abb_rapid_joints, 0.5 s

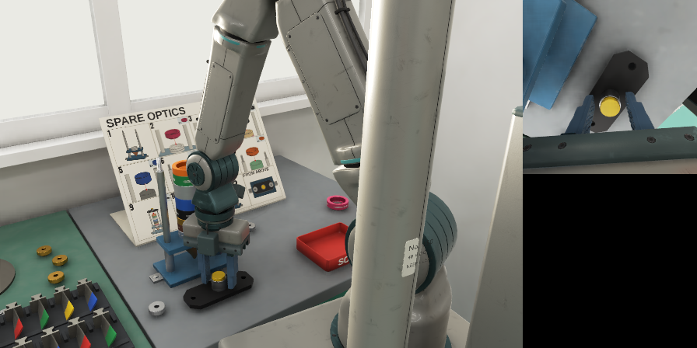R joints -28 22 -2 138 3 20 68, 358 146 34, 0 0 -100, -70 -71 0, 42. Torso joints 466. Camera -319 378 541, 83 -40 -39, -44 -90 -1
MoveAbsJ [-27.6,22.2,-1.9,138.2,2.7,19.7,67.9], vmax, fine, tool0;
g_MoveTo 42.1;
Set_torso [466.1];

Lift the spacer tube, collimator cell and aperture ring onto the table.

MoveAbsJ [-28.3,11.2,-3.1,134.9,1.4,33.9,68.7], vmax, fine, tool0;
